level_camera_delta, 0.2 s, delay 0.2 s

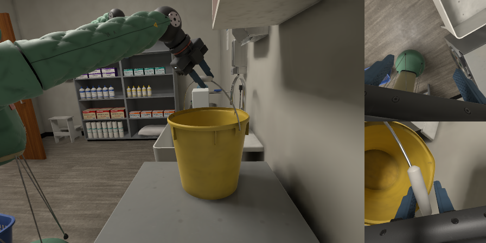R 75 42 657, 55 76 35, 65 -65 40, 32. L -345 -82 1199, 0 100 0, 63 0 -78, 110. Camera 1277, -2 26 96, 100 6 0

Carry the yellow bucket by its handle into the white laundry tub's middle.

R504499503499500501500 L498499500
